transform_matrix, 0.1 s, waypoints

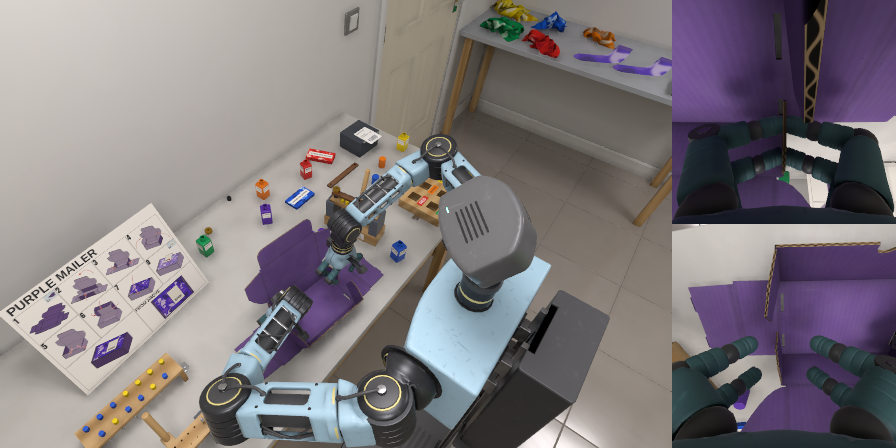R 423 -94 91, 6 -1 -100, 13 99 0, 47, tips 18 -31 115, 19 32 115, -19 31 115, -19 -31 115. L 488 105 32, 43 -6 -90, 13 99 0, 0, tips 19 6 107, 19 -6 107, -19 -7 108, -19 6 107. Base. Camera 2 480 1117, 40 -53 -75, -78 -63 2
right matrix: -0.990 0.128 0.059 0.423 0.128 0.992 -0.011 -0.094 -0.060 -0.003 -0.998 0.091; gripper: 0.047; thumb: 0.018 -0.031 0.115; index: 0.019 0.032 0.115; middle: -0.019 0.031 0.115; ring: -0.019 -0.031 0.115
left matrix: -0.895 0.126 0.428 0.488 0.112 0.992 -0.059 0.105 -0.432 -0.005 -0.902 0.032; gripper: 0.000; thumb: 0.019 0.006 0.107; index: 0.019 -0.006 0.107; middle: -0.019 -0.007 0.108; ring: -0.019 0.006 0.107
base: 0.000 0.000 0.000

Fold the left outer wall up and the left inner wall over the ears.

right matrix: -0.990 0.129 0.059 0.419 0.128 0.992 -0.010 -0.104 -0.060 -0.002 -0.998 0.041; gripper: 0.035; thumb: 0.019 -0.026 0.110; index: 0.019 0.025 0.110; middle: -0.019 0.026 0.110; ring: -0.019 -0.026 0.110
left matrix: -0.895 0.125 0.429 0.488 0.110 0.992 -0.059 0.105 -0.433 -0.005 -0.901 0.032; gripper: 0.001; thumb: 0.019 -0.005 0.098; index: 0.019 0.011 0.090; middle: -0.019 0.011 0.088; ring: -0.019 -0.011 0.088
